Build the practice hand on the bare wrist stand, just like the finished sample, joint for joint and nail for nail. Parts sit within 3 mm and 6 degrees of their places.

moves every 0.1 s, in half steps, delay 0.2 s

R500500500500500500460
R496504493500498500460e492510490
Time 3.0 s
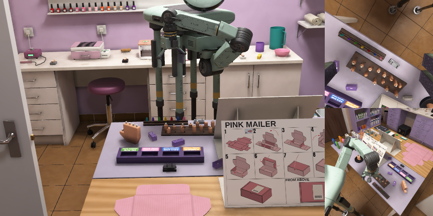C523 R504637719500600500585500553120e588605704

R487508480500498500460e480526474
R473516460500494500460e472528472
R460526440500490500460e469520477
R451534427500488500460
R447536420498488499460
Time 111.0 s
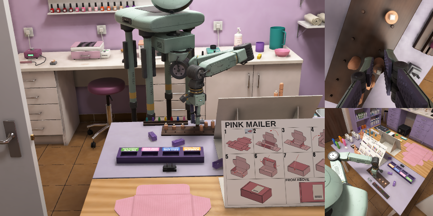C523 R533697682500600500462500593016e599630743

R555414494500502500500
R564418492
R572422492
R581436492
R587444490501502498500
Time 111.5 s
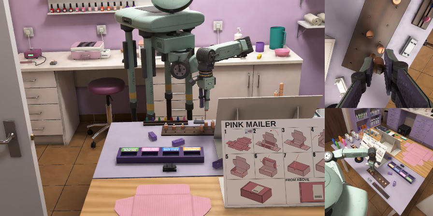C523 R546675680499600499463500593016e600624753

R596450488
R598456489501502498500
R598460491
R600460489
R600460489501502498500
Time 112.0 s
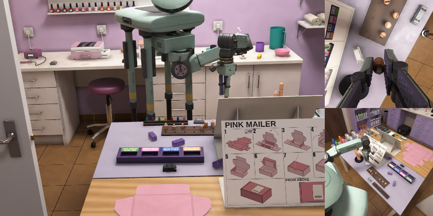C523 R570660678499600500464500593016e601623759

R600462489
R598462489
R600460489
R596460488
R596462488501502498500
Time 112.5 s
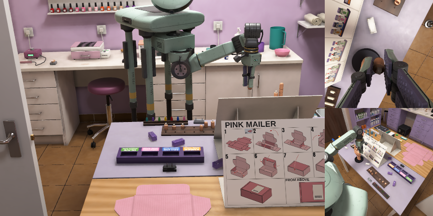C523 R597649675499600500465500594016e600621759

R587468490
R572476492
R547494494499500496500
R526512495
R511518497
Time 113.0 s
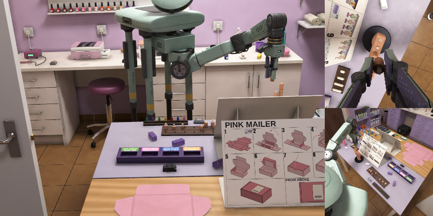C523 R621639673498600500466499594016e597618750

R504516499
hold
R500504500
hold
hold
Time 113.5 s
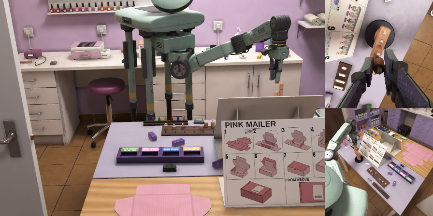C523 R624642672500600500466500594016e597619749

hold
R500508500
R501518498
R501524498
R500524500500502500500
R500524500
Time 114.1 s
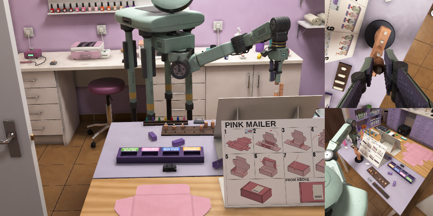C523 R624644672500600500466500594016e598620750

R500524500
R500518500
R500514500
R500512500
R500512500
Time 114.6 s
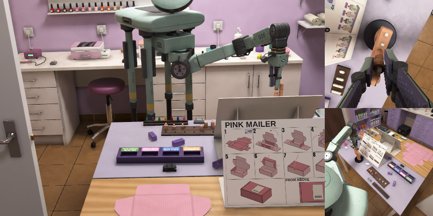C523 R624651672500600500467500594016e600623752

R500510500
R500508500
R500506500
R500504500
R500502500
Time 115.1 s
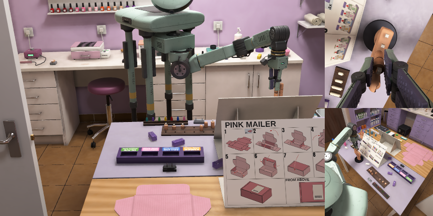C523 R624654672500600500467500594016e600625753

hold
hold
R500500500500500500510
hold
hold
hold
